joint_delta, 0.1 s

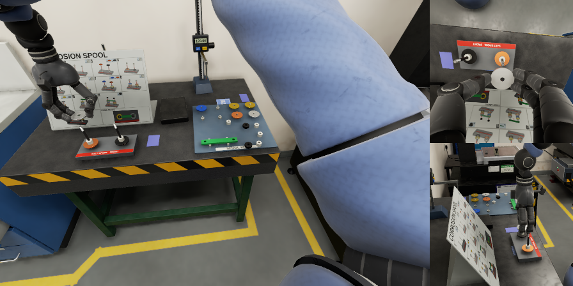R joints 120 -2 -114 78 -71 34 93, 805 187 154, 1 1 -100, 25 97 1, 40, tips 0 -31 176, 15 32 178, -15 31 178. Torso joints 511. Base. Camera 133 -33 531, 67 -27 -69, -38 -93 0

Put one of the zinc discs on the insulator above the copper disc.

R499505510520500490516486t500510498i500493499m500493498 B500500500
